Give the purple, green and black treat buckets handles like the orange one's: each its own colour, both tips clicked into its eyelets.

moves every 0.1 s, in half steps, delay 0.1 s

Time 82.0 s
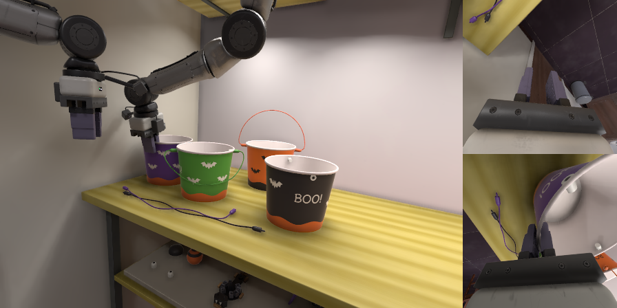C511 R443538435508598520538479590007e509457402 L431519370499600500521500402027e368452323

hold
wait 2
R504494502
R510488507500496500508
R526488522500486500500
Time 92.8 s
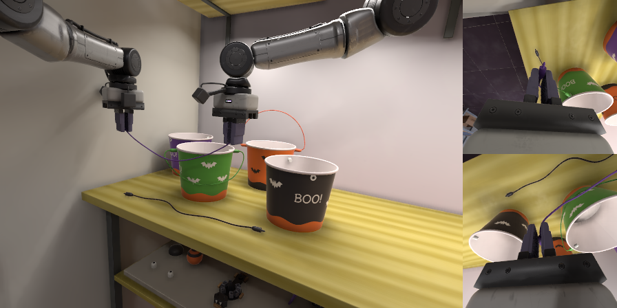C511 R505521391501600500419501558009e581447380 L429521418499600500574501567009e417465337

R484448576493604496500 L483450488496552507500
R484468576492606497500 L487468490497552508500
R483484577492604500500 L493484493497552508500
R483496580493604501500 L499494496497550508500
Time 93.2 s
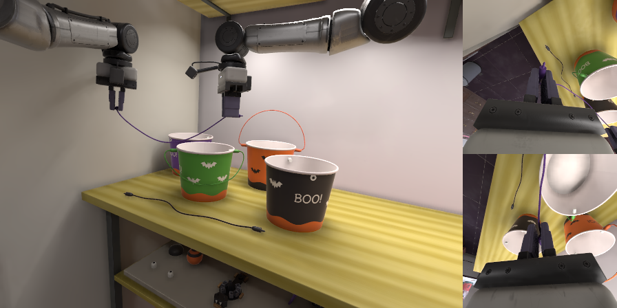C511 R503506405502600494475506597009e576451379 L425507415494600498592507538009e407466337

R483500580493604501500 L504500499498550507500e453498517
R484500582494604503500 L510500502498550507500
R484500582494604506500 L514500506501550507500
R484500582494604506500 L522500509501550507500
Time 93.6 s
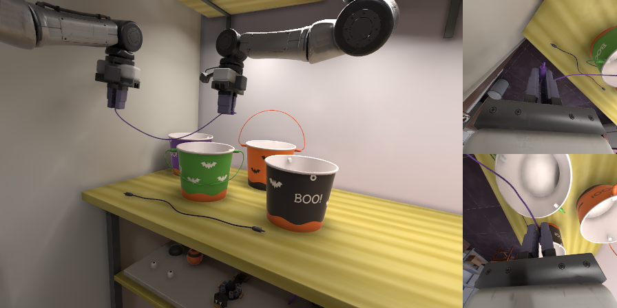C511 R498505424493599489556513582009e565457377 L425505415487599500599513498009e398465340

R486500583497604506500e422528491 L528500512501550507500
R488500586500604506500 L529500516501550507500
R491500589501604507500 L536500521503550506500
R494500592501604507500 L543500528504550507500
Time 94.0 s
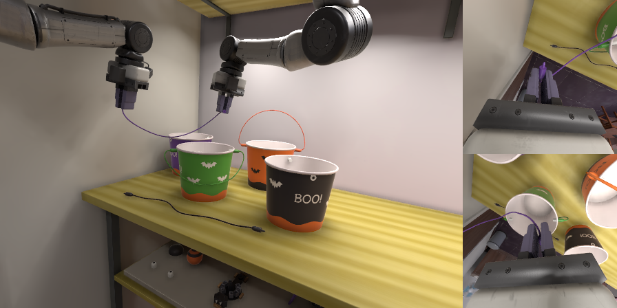C511 R495505441482598495596519521009e550463376 L431505417482598507591519463009e394465346

R497500598504604507500 L549500539506550506500
R499504603506602506500 L556504546506550506500
R506520610507594504500 L558522561504546504500
R513542615507582504500 L559544573504540504500
